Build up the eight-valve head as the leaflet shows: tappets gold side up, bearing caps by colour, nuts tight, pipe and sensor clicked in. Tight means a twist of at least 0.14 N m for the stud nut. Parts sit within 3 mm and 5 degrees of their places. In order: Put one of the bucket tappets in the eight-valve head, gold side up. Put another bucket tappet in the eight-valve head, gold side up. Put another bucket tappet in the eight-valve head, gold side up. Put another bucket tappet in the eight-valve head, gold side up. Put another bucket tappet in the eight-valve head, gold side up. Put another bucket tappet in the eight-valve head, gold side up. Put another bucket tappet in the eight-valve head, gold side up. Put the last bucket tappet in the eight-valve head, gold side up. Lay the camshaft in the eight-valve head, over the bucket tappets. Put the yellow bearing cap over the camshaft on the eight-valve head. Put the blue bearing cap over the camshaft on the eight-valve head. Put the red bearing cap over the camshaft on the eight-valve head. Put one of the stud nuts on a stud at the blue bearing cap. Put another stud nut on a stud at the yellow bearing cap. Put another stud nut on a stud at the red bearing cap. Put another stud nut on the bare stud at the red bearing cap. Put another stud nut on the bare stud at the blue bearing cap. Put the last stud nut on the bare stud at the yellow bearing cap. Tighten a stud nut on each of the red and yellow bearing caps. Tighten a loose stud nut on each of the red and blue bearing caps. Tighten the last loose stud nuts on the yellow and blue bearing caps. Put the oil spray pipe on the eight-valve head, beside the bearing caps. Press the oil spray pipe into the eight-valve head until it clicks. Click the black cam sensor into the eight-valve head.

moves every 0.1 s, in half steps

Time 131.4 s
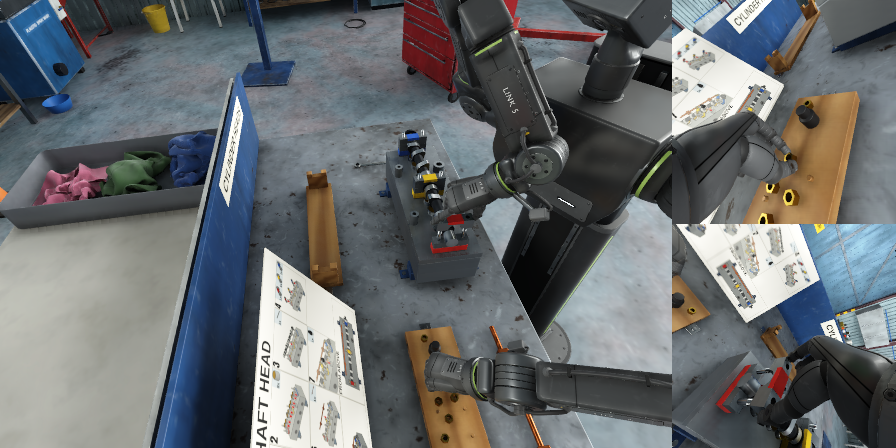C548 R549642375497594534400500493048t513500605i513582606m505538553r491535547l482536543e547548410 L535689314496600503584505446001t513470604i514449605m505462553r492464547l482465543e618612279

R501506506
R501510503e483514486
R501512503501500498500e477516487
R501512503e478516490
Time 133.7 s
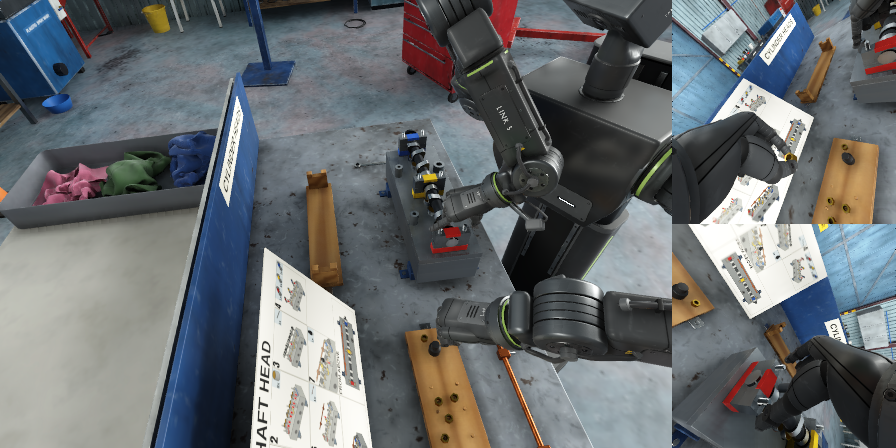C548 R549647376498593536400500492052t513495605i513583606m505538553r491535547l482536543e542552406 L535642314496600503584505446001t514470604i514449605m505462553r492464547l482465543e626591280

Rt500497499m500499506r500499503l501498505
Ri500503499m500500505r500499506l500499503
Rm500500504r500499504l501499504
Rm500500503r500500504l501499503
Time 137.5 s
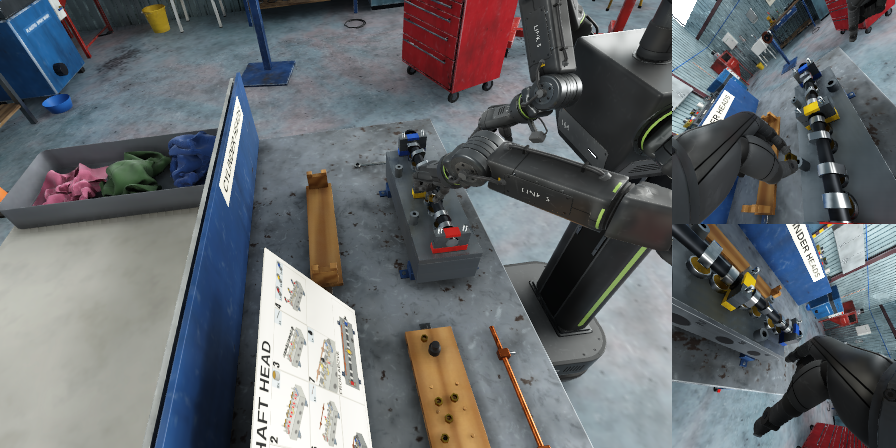C548 R584641439516593532409500542057t513491604i513585605m505536562r492534555l482533550e598549470 L541641392498600505547505412001t514470604i514449605m505462553r492464547l482465543e604591318

R481424540493488500500e562456580
R453436570487476501500e542474624
R426454590484468502500 L502498508
R396474587484466502500 L503498528500496500500
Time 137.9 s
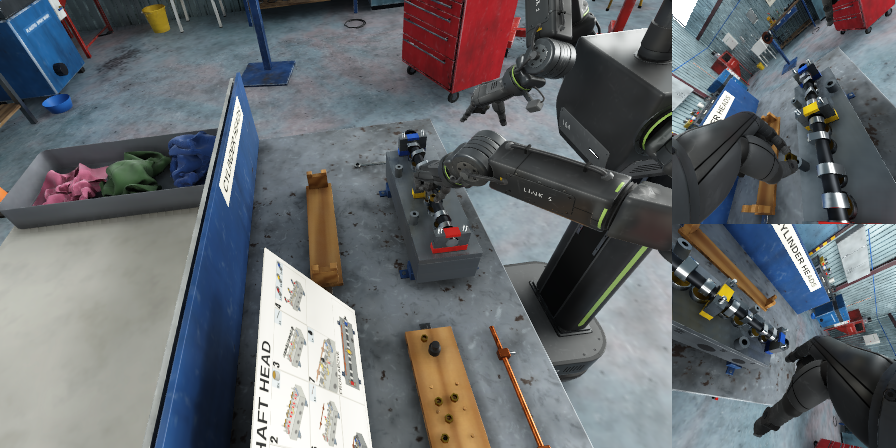C548 R577631447512595528406503533057t513491604i513585605m505536562r492534555l482533550e605543488 L541641392498600505547505412001t514470604i514449605m505462553r492464547l482465543e604591318

R370486569486468500500 L507498555500492500500
R352490545489474502500 L510496593500486500500
R341492529491478503500 L515494625500482500500e449438579
R339494522492480504500 L518494649500478500500e441422610
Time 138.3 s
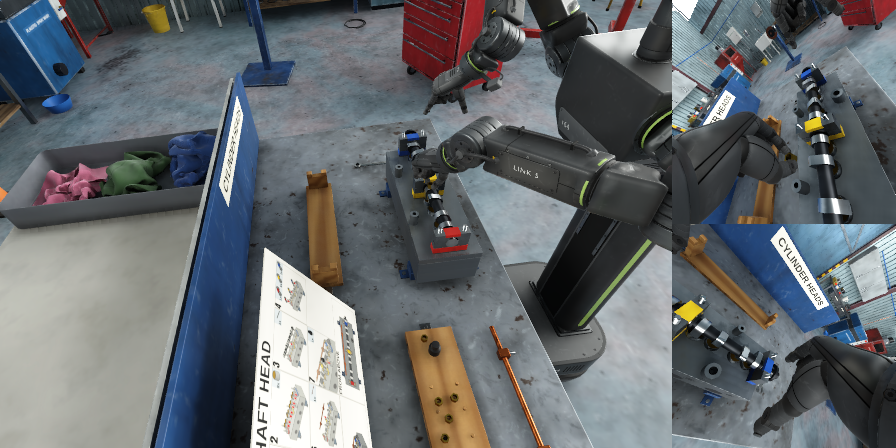C548 R555628455509597523402505517057t513491604i513585605m505536562r492534555l482533550e600551505 L542641405498600504552505415001t514470604i514449605m505462553r492464547l482465543e599586325

R341494526491480503500 L521494663500476500500e442414634
R361494542491478503500e456560548 L524492670502474501500
R390492564488476504500e469574578 L524492673502474501500
R440492597488474504500e501586621 L523494674502474501500t500489496e457458661
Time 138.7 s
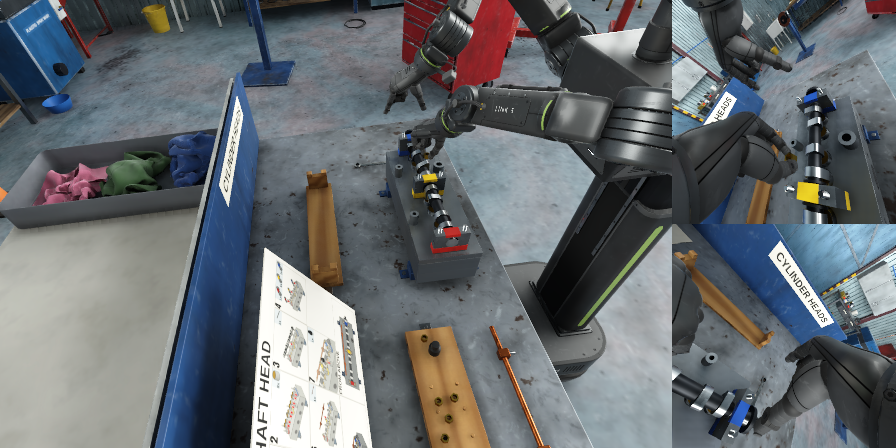C548 R532627461506598518400506505057t513491604i513585605m505536562r492534555l482533550e593560513 L544640431497600504564504423001t514470604i514449605m505462553r492464547l482465543e590572347

R484492624486474503500e538602653 L523494671502476501500e457490654
R523490645486472503500 L521494659502476501500
R549490650485470504500 L520498639502480501500
R565488644483464503500e618638644 L515510599502484501500
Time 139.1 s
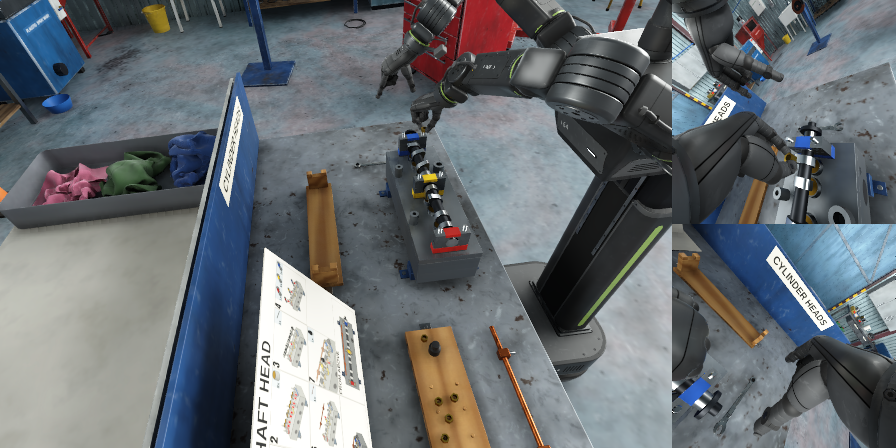C548 R531626482503599511401504489057t513491604i513585605m505536562r492534555l482533550e602576538 L547639457497600503573504432001t513470604i514449605m505462553r492464547l482465543e585570371

R572490630482460502500 L510522560
R562508602483464501500 L506526528
R548528573487472501500 L502522508502498501500
R530546542493482500500
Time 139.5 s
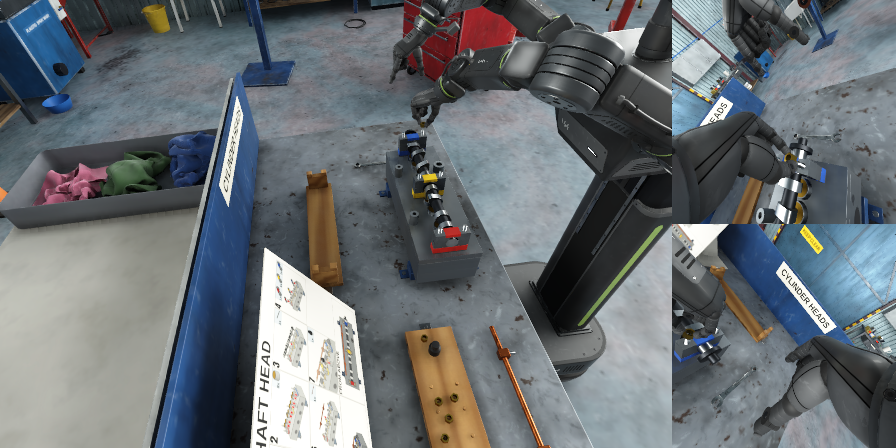C548 R540626499500600502404501471057t513491604i513585605m505536562r492534555l482533550e619598554 L548643465496600503576505435001t513470604i514449605m505462553r492464547l482465543e583572379

R516550520
R508538506
hold
Lt502489496
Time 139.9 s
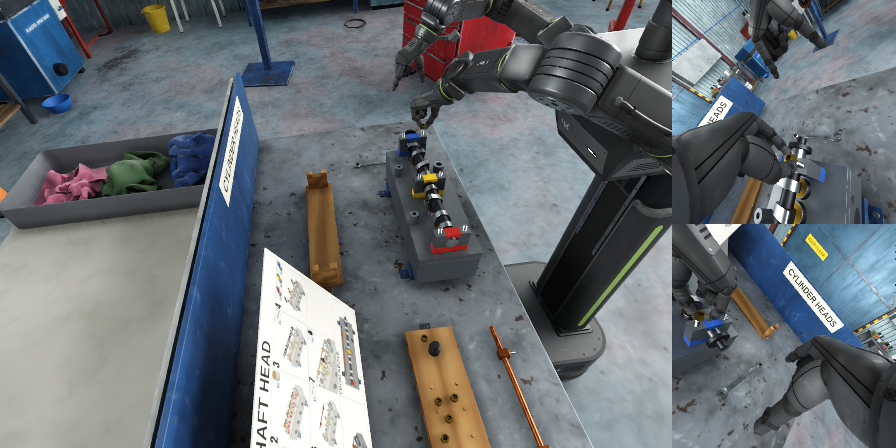C548 R543633503500600500406500465057t513491604i513585605m505536562r492534555l482533550e623604556 L548644465496600503576505435001t513470604i514449605m505462553r492464547l482465543e583573379

hold
hold
R503498499
hold
L502498497
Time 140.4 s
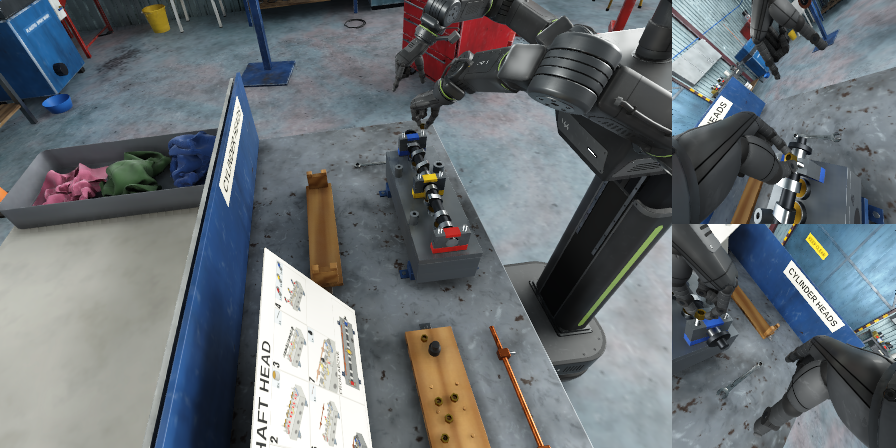C548 R543634503500600500406500465057t513491604i513585605m505536562r492534555l482533550e623604556 L548644465496600503576505435001t513470604i514449605m505462553r492464547l482465543e583573379

L502498494
hold
hold
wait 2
L504502498
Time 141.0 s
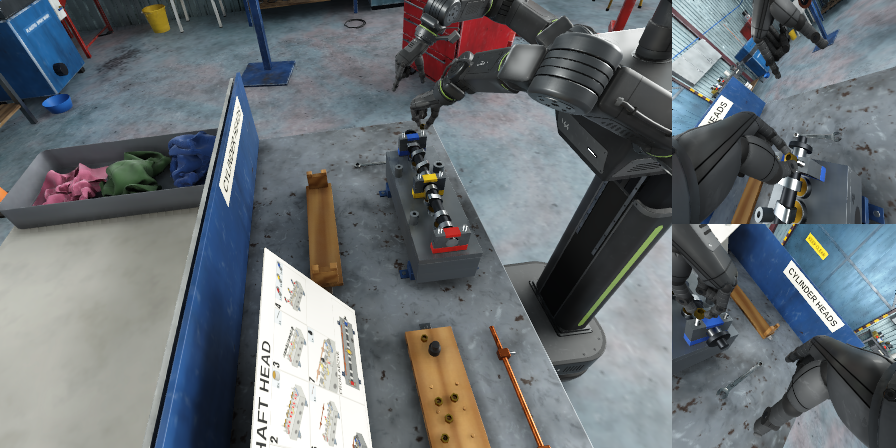C548 R543634503500600500406500465057t513491604i513585605m505536562r492534555l482533550e623604556 L548644464496600503576505435001t513470604i514449605m505462553r492464547l482465543e583573379

L504506498
L504510498
L503512499
L503514499e490518501
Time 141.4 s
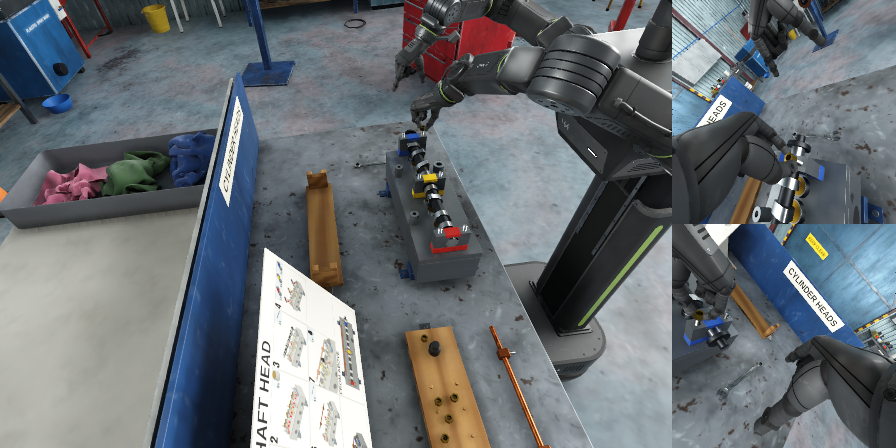C548 R543634503500600500406500465057t513491604i513585605m505536562r492534555l482533550e623604556 L548645464496600503576505435001t513470604i514449605m505462553r492464547l482465543e583573379

L503514499e486526496
L504514498e486526496
L502514497
L502510497
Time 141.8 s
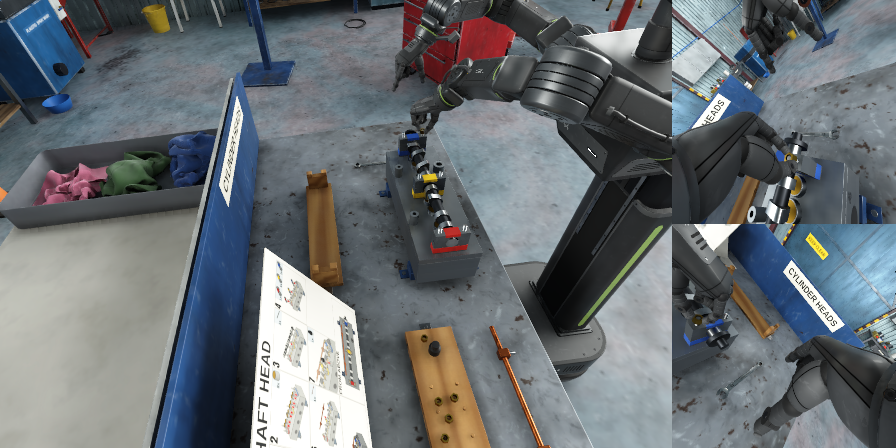C548 R543634503500600500406500465057t513491604i513585605m505536562r492534555l482533550e623604556 L548648465496600503576505435001t513470604i514449605m505462553r492464547l482465543e581577378

hold
L503498499
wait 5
Lt501491498i501509497
L502498497t500497499i500504499
L502496497t500501500i500499500
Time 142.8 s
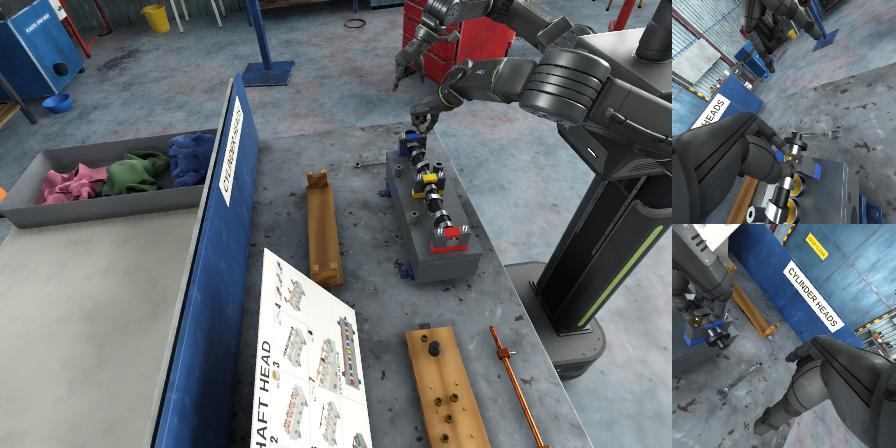C548 R543634503500600500406500465057t513491604i513585605m505536562r492534555l482533550e623604556 L548648465496600503576505435002t513470604i513449605m505462553r492464547l482465543e581577378

L502492497
L503478492t500502500i500498500
L499462483500496500500t500502500i500498500
L496460452500490500500t500503500i500497500
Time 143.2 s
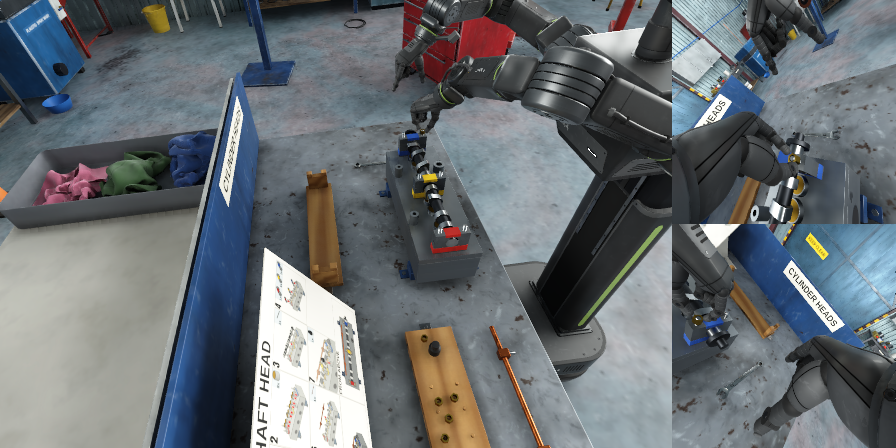C548 R543634503500600500406500465057t513491604i513585605m505536562r492534555l482533550e623604556 L548645464496600503576505436005t513473604i513447605m505462553r492464547l482465543e581576377

L490466414500482500500t500504500m500501504r500502502l500501501e518472433
L485472375500476500500t500504500m500502506r500501502l500501504e526472404
L481476348500472500500m500501506r500502506e535474386
L481478334500468500500i499499500m500500502r500500504l501501505e543482377
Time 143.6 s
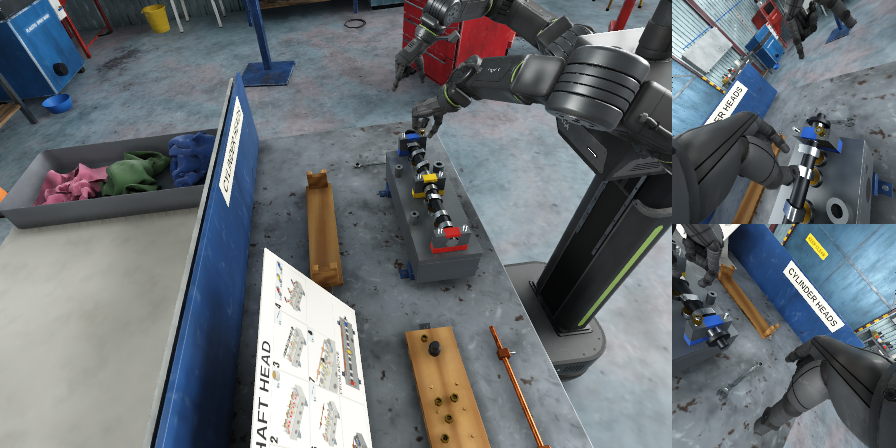C548 R543634503500600500406500465057t513491604i513585605m505536562r492534555l482533550e623604556 L546640447496600503583505445010t513477604i513444605m505464558r492465550l482466546e585571363

L480478328500466500500m500500502r500500502e552488376
L481478326500466500500m500500502r500500502l501500503e559494376
L480478325500466500500e566500380
L480478325498466499500m500500502l500500501
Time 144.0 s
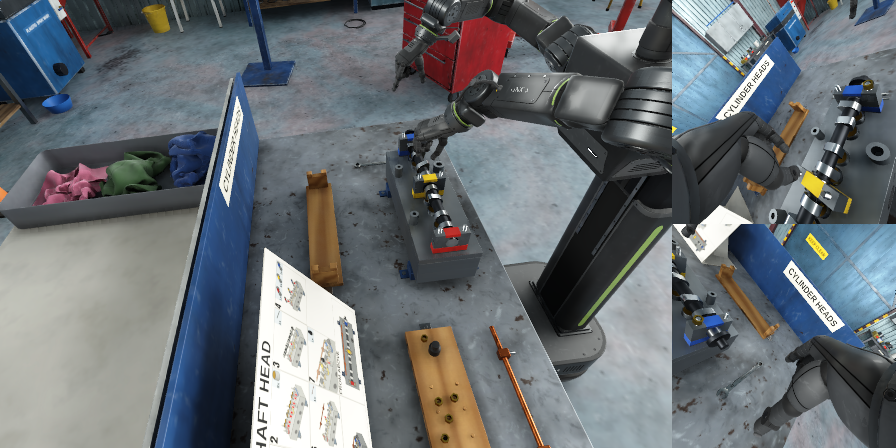C548 R543634503500600500406500465057t513491604i513585605m505536562r492534555l482533550e623604556 L542637420495600503592506461011t513477604i513443605m505464560r492466554l482467549e594570343

L481480324498466499500r500500502
L480490325498466499500
L480504325498466499500m500499501e567550400
L480524328498466499500e559570407
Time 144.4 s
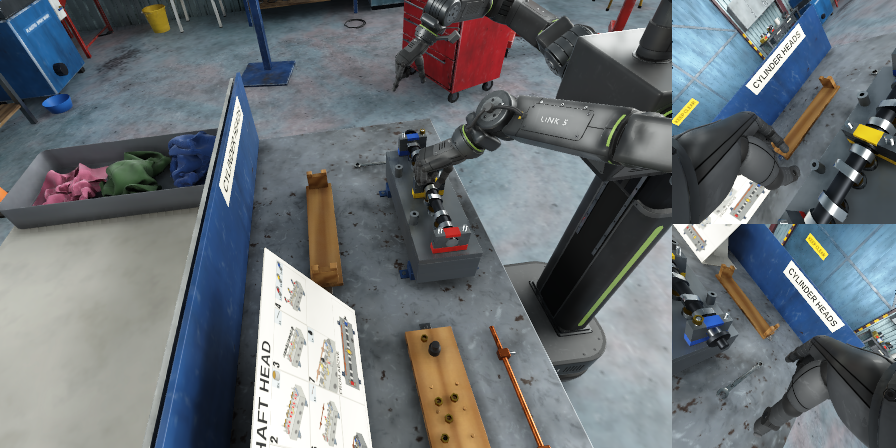C548 R543634503500600500406500465057t513491604i513585605m505536562r492534555l482533550e623604556 L538635392495600502598506479011t513477604i513443605m505464562r492466555l482467550e606574325

L480546332497466501500e552586415
L481572341497468501500e543594428
L482594351497470501500e538596439
L486612363498472499500
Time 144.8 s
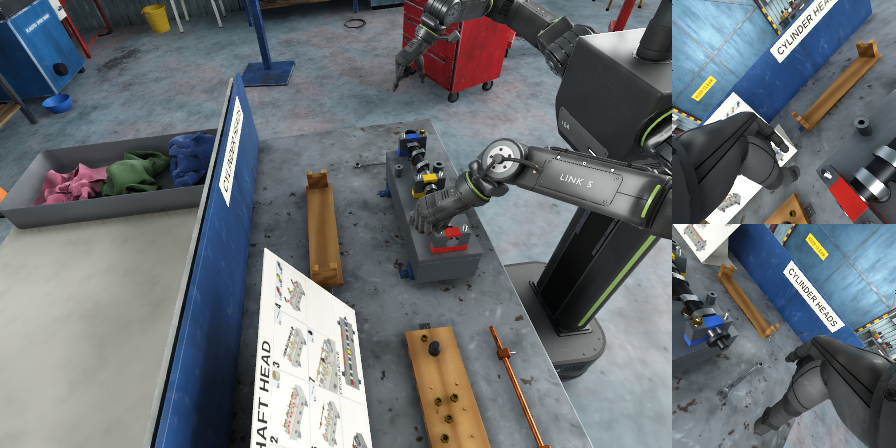C548 R543634503500600500406500465057t513491604i513585605m505536562r492534555l482533550e623604556 L535642370495600501600506494011t513477604i513443605m506464562r492466555l482467550e614589312

L487624376498476499500
L488632381497476501500e521582473
L488634388499478502500e511570483
L490628400499480502500
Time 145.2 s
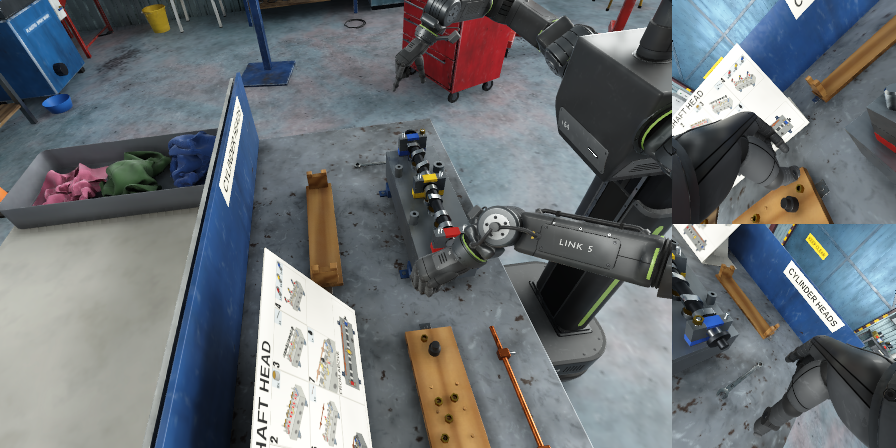C548 R543634503500600500406500465057t513491604i513585605m505536562r492534555l482533550e623604556 L532665347495600500599505510011t513477604i513443605m505463562r492466555l482467550e618601307

L492616415499484502500
L497598443
L499580468499494502500
L502552487
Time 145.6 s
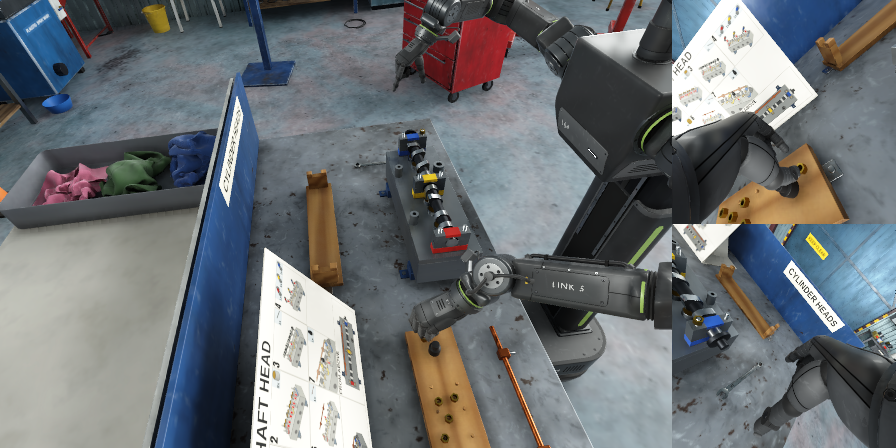C548 R543634503500600500406500465057t513491604i513585605m505536562r492534555l482533550e623605556 L531682336495600500598505517011t513477604i513443605m506463562r492466555l482467550e617608307

hold
hold
hold
hold
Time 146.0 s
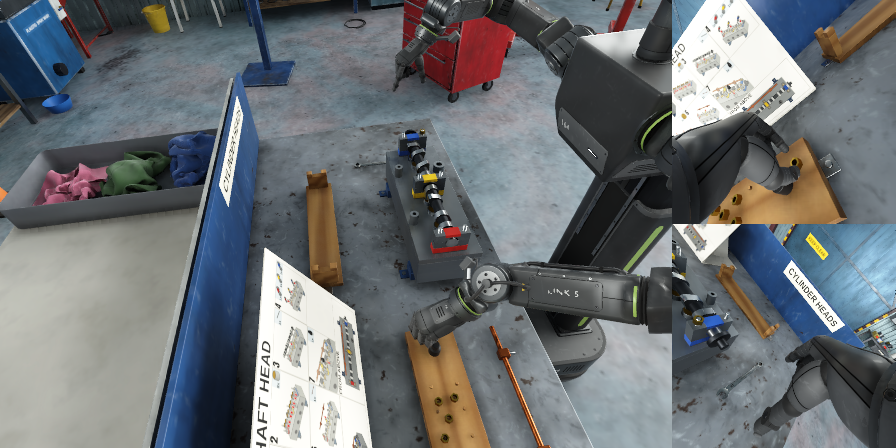C548 R543634503500600500406500465057t513491604i513585605m505536562r492534555l482533550e623605556 L531685336494600499598506517011t513477604i513443605m506463562r492466555l482467550e617610307

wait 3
L502498501
hold
hold
L500500500500494500500
L500500500500486500500
L500502500500476500500
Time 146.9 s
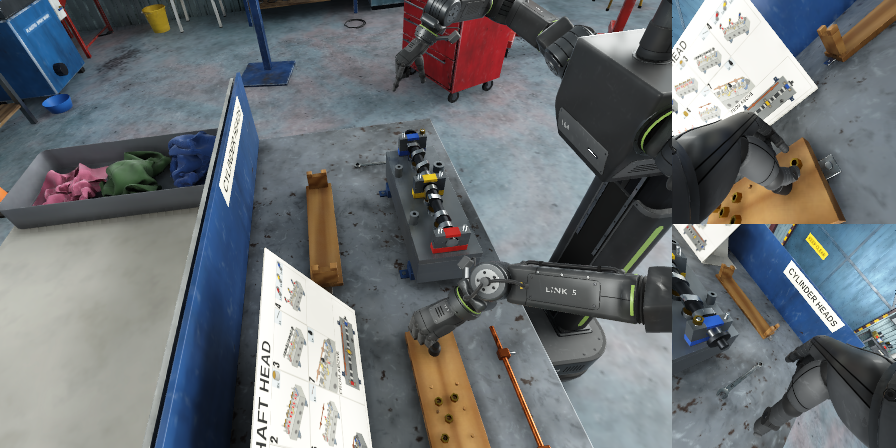C548 R543634503500600500406500465057t513491604i513585605m505536562r492534555l482533550e623605556 L531685336494600499598506520011t513477604i513443605m506463562r492466555l482467550e616610307

L502502501500468500500
L502502501500462500500
L502504501499460497500
L502506501500460500500e469500518
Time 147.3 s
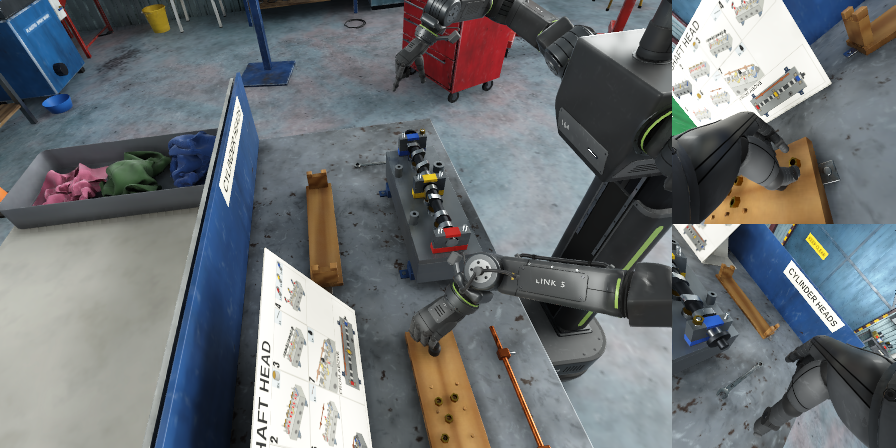C548 R543634503500600500406500465057t513491604i513585605m505536562r492534555l482533550e623605556 L531686336495600498591505541011t513477604i513443605m506463562r492466555l482467550e613611309

L503506499500464500500
L503510499500472500500
L501512498500482500500t500498500i500502500
L500510500t500496500i500504500
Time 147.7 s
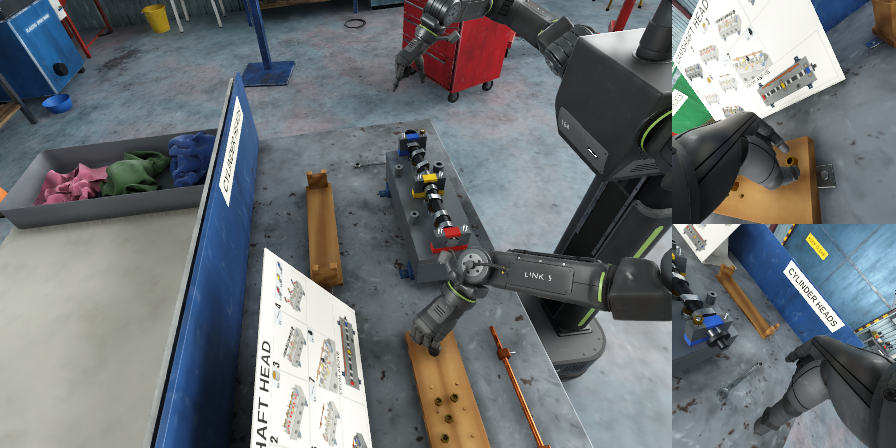C548 R543634503500600500406500465057t513491604i513585605m505536562r492534555l482533550e623604556 L531688336496600497584505554010t513477604i513444605m506463562r492466555l482467550e610611311

L501508498
Lt500497500i501504500
Lt500497500i501504500
L502502501i500504500
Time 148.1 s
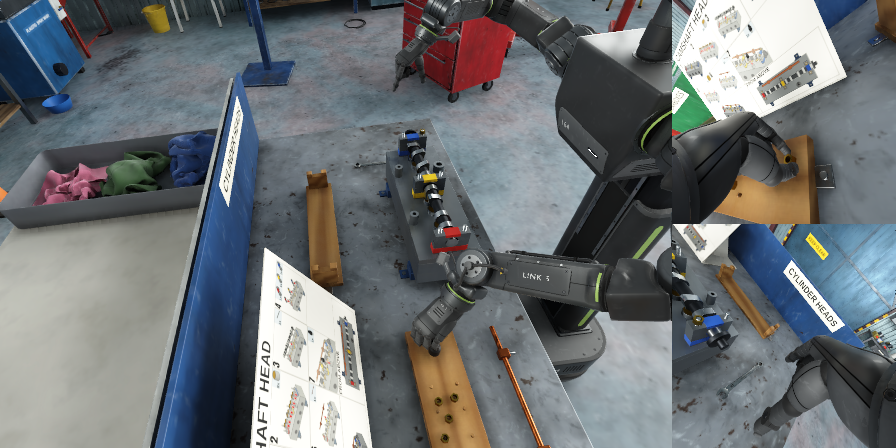C548 R543634503500600500406500465057t513491604i513585605m505536562r492534555l482533550e623604556 L531689336496600497583505555004t513473604i513449605m505463562r492466555l482467550e609612311

Lt500497500i500504500
Lt500498499i500503499
L503500499t501493498i501507497m500500498r500500498l500500499
L503496499t501488496i502512495m500500497l500500498
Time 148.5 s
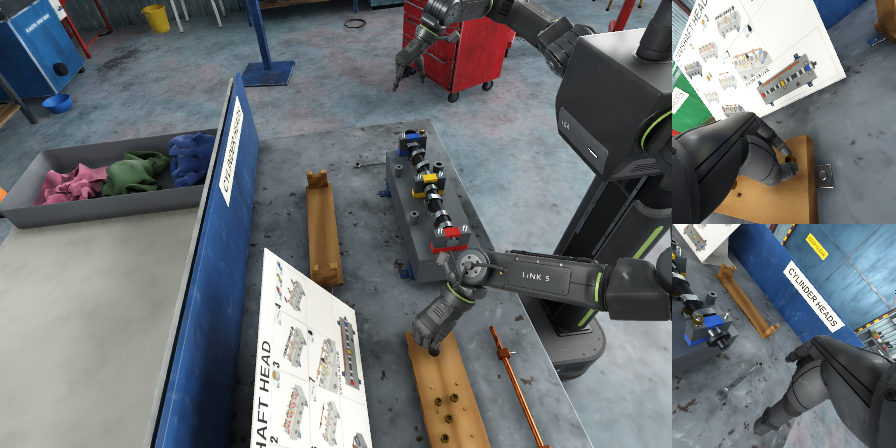C548 R543634503500600500406500465057t513491604i513585605m505536562r492534555l482533550e623604556 L531689336496600497584505555002t513472604i513451605m506463561r492466554l482467549e609612311

L503490499r500500498l501500498
L502472501t502487496m500500497r500500498l501499498
L502448504r500500498l501499498
L504416519500504500500m500500497r500500498l500500498
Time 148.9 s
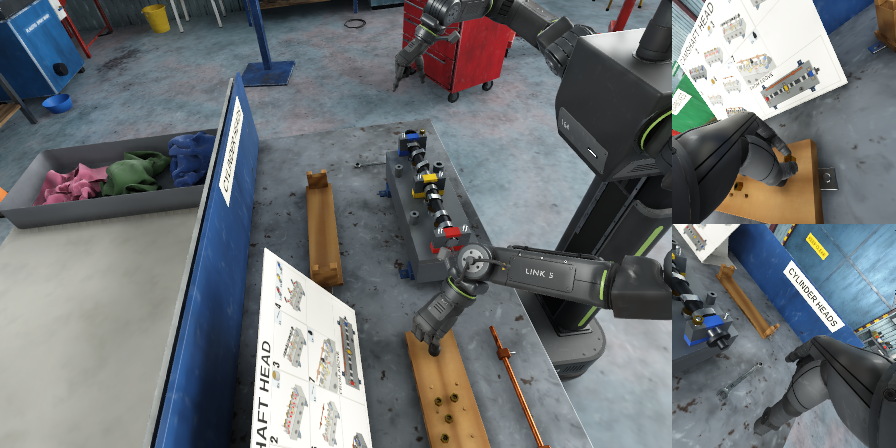C548 R543634503500600500406500465057t513491604i513585605m505536562r492534555l482533550e623604556 L531684336496600497584505555002t513472604i513451605m506463558r492466552l483466547e610611311

L506390538500506500500r500500498l500500498e509456497
L507370555500510500500e503450502
L508360563500510500500t501488496m500500498r500500498l500500498e501444506
L509356569498512499500e495444511
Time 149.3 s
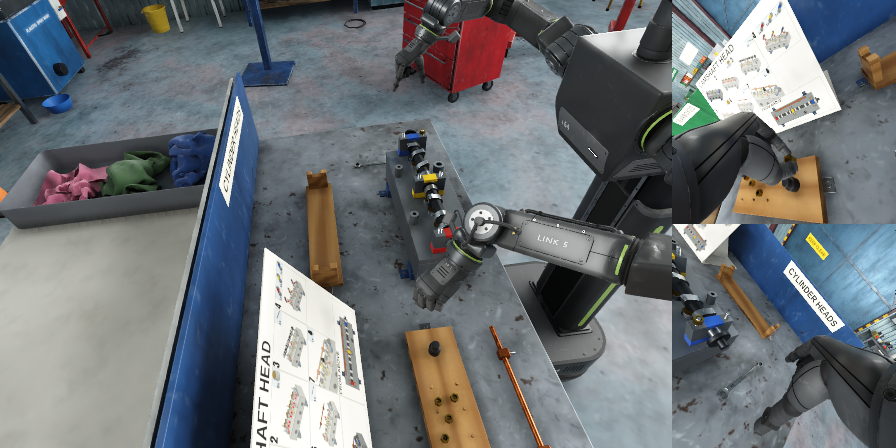C548 R543634503500600500406500465057t513491604i513585605m505536562r492534555l482533550e623604556 L531663345495600498586505551002t513472604i513451605m506463555r492466550l482467545e611603310

L512356573498514499500m500500498r500500498l500499498e493430517
L517368583500516500500e488414528
L525386599500518500500m500499498r500499498e484400542
L538418617500520500500e478404550
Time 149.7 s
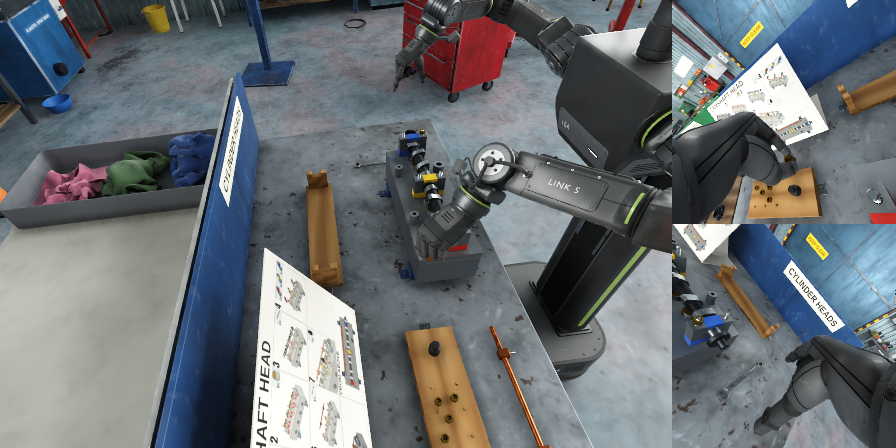C548 R543634503500600500406500465057t513491604i513585605m505536562r492534555l482533550e623604556 L534643359495600498590506543002t513471604i513451605m506462553r492465548l482466543e610591314

L548450633500522500500e472410560
L551476643501524498500e462422571
L553492648501524498500r499499499l500499500e453436577
L549498650501526498500e451436592
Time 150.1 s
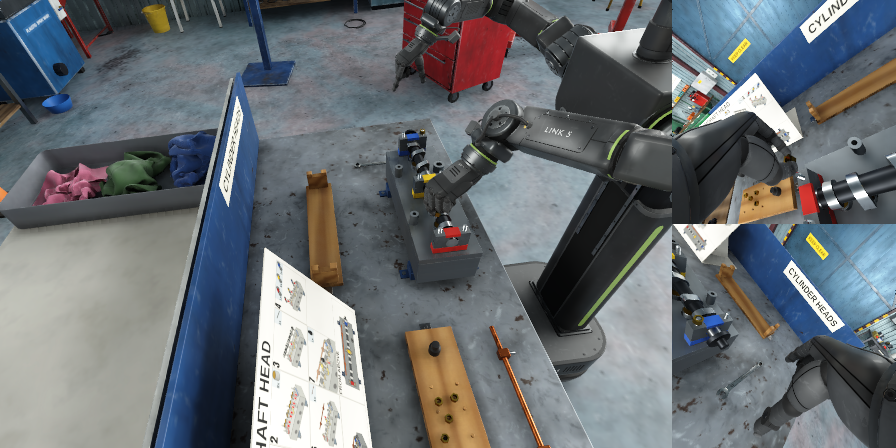C548 R543634503500600500406500465057t513491604i513585605m505536562r492534555l482533550e623604556 L541638382495600498595506531002t513471604i513451605m506462553r492465547l482465543e605577324

L546500654501526498500e448440603
L544500654500526500500e448450610
L544502654500526500500e448466610
L539502639503524499500e458472606
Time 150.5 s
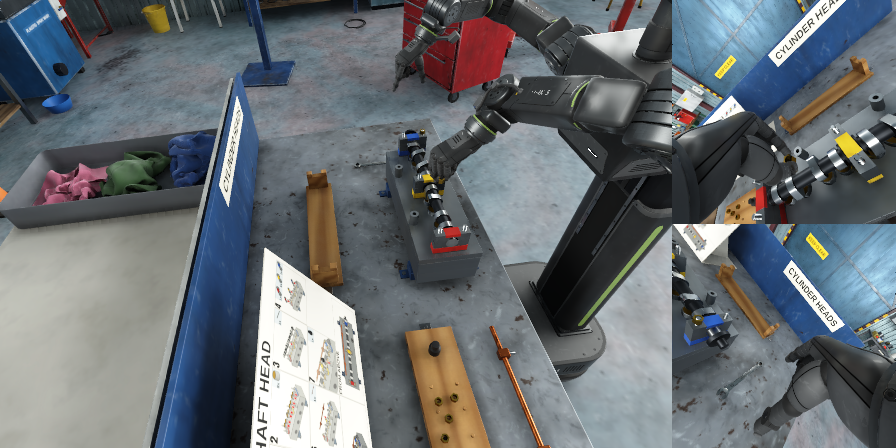C548 R543634503500600500406500465057t513491604i513585605m505536562r492534555l482533550e623604556 L548638406494600498598506517002t513471604i513451605m506462553r491464547l482465543e596569341

L533506620503522499500e471468601
L525516584503516499500e481478579
L516526552
L509526523
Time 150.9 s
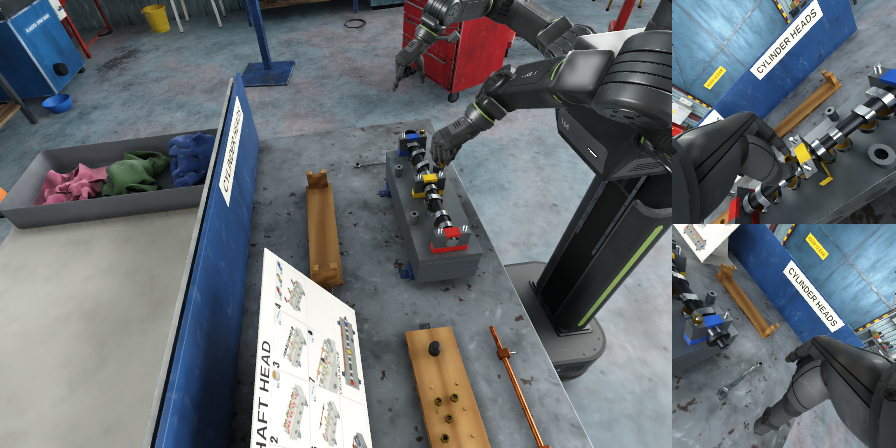C548 R543634503500600500406500465057t513491604i513585605m505536562r492534555l482533550e623604556 L551641420495600499599506509002t513471604i513451605m506462553r491464547l482465543e592565355

L504522508
hold
L503506499
L503502499
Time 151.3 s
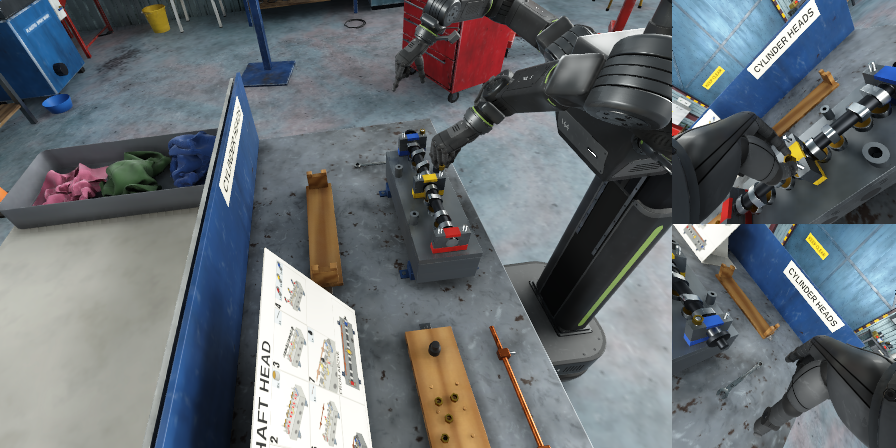C548 R543634503500600500406500465057t513491604i513585605m505536562r492534555l482533550e623604556 L551643421495600499599505509002t513471604i513451605m506462553r491464547l482465543e591566357

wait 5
L502498497
hold
hold
L502502497
L502506497
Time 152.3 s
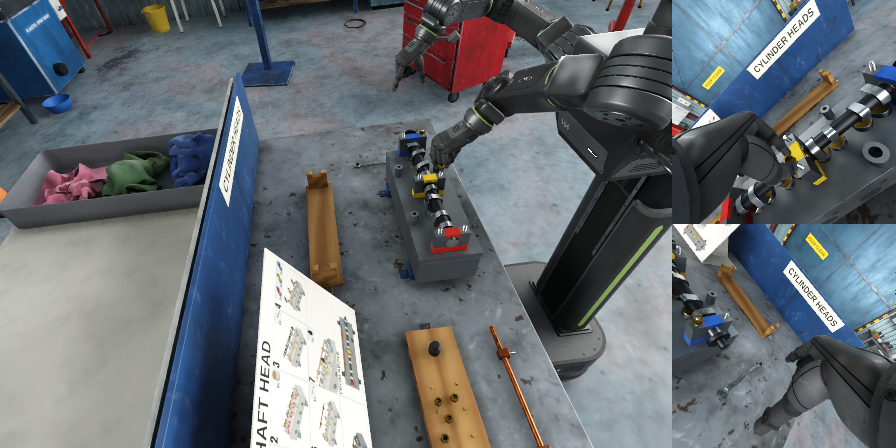C548 R543634503500600500406500465057t513491604i513585605m505536562r492534555l482533550e623604556 L551644421495600499599505509002t513471604i513451605m506462553r491464547l482465543e591566356

L502510497
L502510497
L502510497
L501510498
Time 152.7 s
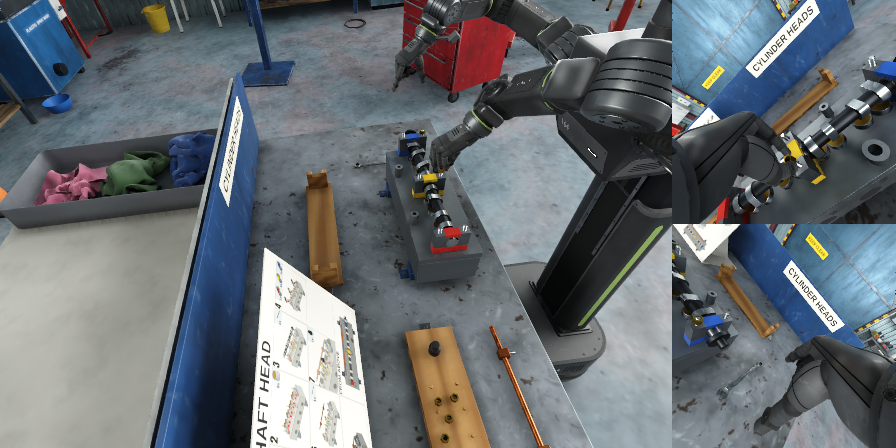C548 R543634503500600500406500465057t513491604i513585605m505536562r492534555l482533550e623604556 L551646420495600499599505509002t513471604i513451605m506462553r491464547l482465543e590567357

L503512499
L501498498
hold
L501496498
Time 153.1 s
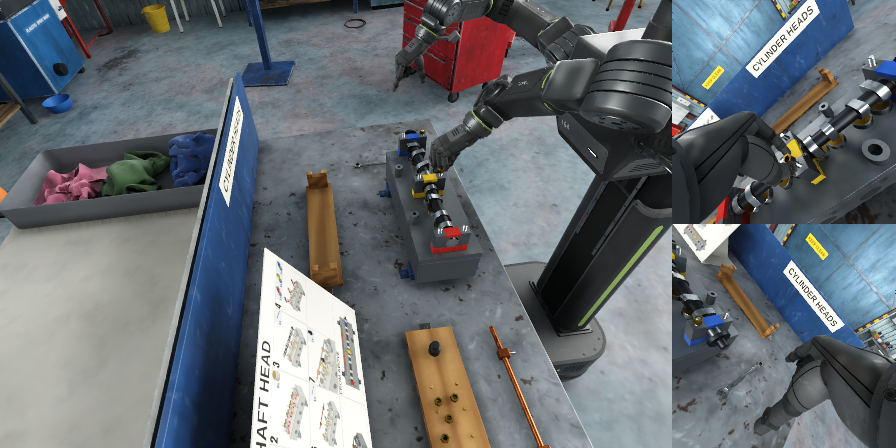C548 R543634503500600500406500465057t513491604i513585605m505536562r492534555l482533550e623604556 L551646420495600499599505509002t512471604i513450605m506462553r491464547l482465543e590567357

hold
hold
hold
L503494499500502500500
